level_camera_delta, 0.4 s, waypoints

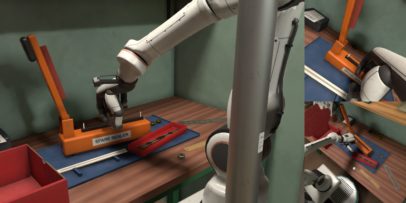R -147 384 944, -3 100 6, -55 -7 83, 13, tips 25 42 154, 25 91 156, 9 61 105, -14 57 94, -30 56 84. Camera 507, 0 30 95, 100 1 0

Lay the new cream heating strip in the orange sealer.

R456525467505507495500t500500500i500500500m500500500r500501500l500500500
